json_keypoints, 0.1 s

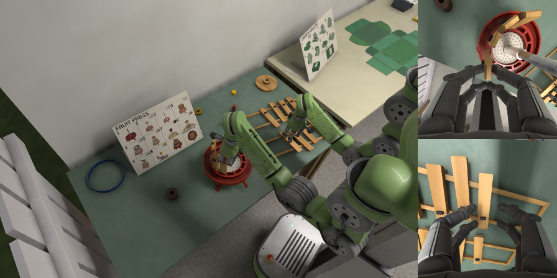R 393 -280 37, -1 0 -100, 19 98 0, 36, tips 18 -27 147, 18 26 147, -18 26 147, -18 -26 147. L 507 122 208, 3 0 -100, 18 -98 1, 6, tips 19 11 146, 18 -11 146, -18 -5 145, -18 5 145. Base. Camera 201 627 1220, 36 -43 -83, -77 -63 0
{"right": {"points": [393.6, -279.7, 156.8, 387.1, -307.4, 36.8, 398.0, -252.1, 36.7], "thumb": [18.3, -26.5, 146.6], "index": [18.4, 25.9, 146.8], "middle": [-18.4, 25.8, 146.7], "ring": [-18.4, -26.3, 146.8]}, "left": {"points": [502.7, 122.1, 328.3, 509.3, 109.0, 208.5, 504.5, 134.8, 208.3], "thumb": [18.5, 11.5, 145.8], "index": [18.4, -10.7, 145.6], "middle": [-18.4, -5.0, 145.2], "ring": [-18.4, 5.1, 145.1]}, "base": [0.0, 0.0, 0.000]}

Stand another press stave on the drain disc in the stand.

{"right": {"points": [389.5, -285.0, 141.7, 381.0, -313.3, 22.0, 397.2, -259.1, 21.4], "thumb": [18.3, -26.1, 146.5], "index": [18.4, 25.8, 146.7], "middle": [-18.4, 26.0, 146.6], "ring": [-18.4, -26.0, 146.8]}, "left": {"points": [514.1, 122.9, 321.3, 517.3, 113.0, 201.4, 512.0, 132.3, 201.3], "thumb": [18.5, -5.7, 137.3], "index": [18.4, 13.5, 132.8], "middle": [-18.4, 17.2, 132.1], "ring": [-18.4, -17.1, 132.0]}}
